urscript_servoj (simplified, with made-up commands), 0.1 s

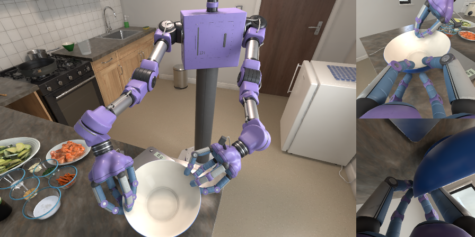R joints 63 21 35 62 -86 -39, 893 -434 1016, 55 29 -78, 52 61 60, 8, tips 0 -19 177, 8 -2 177, 0 9 177, -16 0 177. L joints 56 -19 31 -141 64 -139, 823 -210 1012, 34 -87 -34, -57 -48 67, 49, tips 0 37 179, 17 1 180, -4 -32 180, -30 -1 179. Camera 1195 -276 1579, -79 4 -61, 8 100 -4
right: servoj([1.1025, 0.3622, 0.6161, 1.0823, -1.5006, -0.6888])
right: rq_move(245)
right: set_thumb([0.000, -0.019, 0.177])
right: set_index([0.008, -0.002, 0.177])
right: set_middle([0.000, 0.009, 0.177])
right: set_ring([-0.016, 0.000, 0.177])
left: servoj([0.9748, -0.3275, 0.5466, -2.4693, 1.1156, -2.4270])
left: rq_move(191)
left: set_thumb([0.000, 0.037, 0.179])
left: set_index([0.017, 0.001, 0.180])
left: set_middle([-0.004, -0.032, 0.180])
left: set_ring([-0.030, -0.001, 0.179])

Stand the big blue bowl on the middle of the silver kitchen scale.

right: servoj([0.9866, 0.3907, 0.8611, 1.1202, -1.6114, -0.5066])
right: rq_move(255)
right: set_thumb([0.000, 0.002, 0.165])
right: set_index([-0.022, 0.000, 0.154])
right: set_middle([0.000, -0.022, 0.154])
right: set_ring([0.012, 0.000, 0.158])
left: servoj([0.9693, -0.3284, 0.5955, -2.5010, 1.1997, -2.4455])
left: rq_move(232)
left: set_thumb([0.000, 0.023, 0.173])
left: set_index([-0.004, 0.000, 0.166])
left: set_middle([0.000, -0.008, 0.168])
left: set_ring([-0.009, 0.000, 0.168])
